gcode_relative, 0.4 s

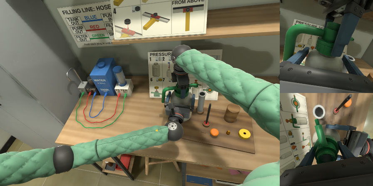R 825 -314 221, 0 2 -100, -94 -33 0, 72. L 822 -314 183, 100 -1 0, -1 -100 1, 110. Base. Camera 276 -404 842, 59 35 -73, 31 -93 -19

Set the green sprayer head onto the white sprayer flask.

T1 G91 G1 X-0.4 Y-0.1 Z0.1 A0.0 B0.0 C-2.7 S61.7
T2 G91 G1 X0.0 Y0.0 Z0.0 A0.0 B0.0 C0.0 S90.0
